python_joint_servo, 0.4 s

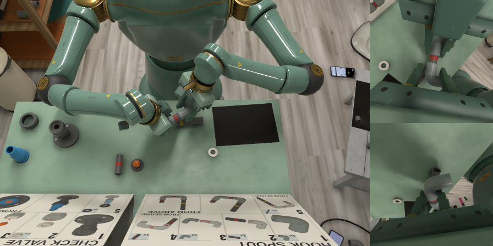R joints 104 20 -68 97 -116 114 99, 520 3 59, -24 35 -91, -85 -52 3, 26. L joints 103 34 -65 129 115 -108 -113, 494 49 71, 23 -37 -90, -86 -52 0, 43. Torso joints 83. Base. Camera 893 80 867, -41 -3 -91, -1 100 -3
right.servo_j([1.821, 0.349, -1.185, 1.691, -2.017, 1.983, 1.730])
right.gripper.move(0.026)
left.servo_j([1.801, 0.600, -1.132, 2.260, 2.004, -1.884, -1.972])
left.gripper.move(0.043)
torso.move(0.083)
base.move(0.000, 0.000, 0.000)

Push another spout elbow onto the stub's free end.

right.gripper.move(0.016)
left.servo_j([1.931, 0.647, -1.176, 2.276, 2.093, -1.841, -1.607])
left.gripper.move(0.061)
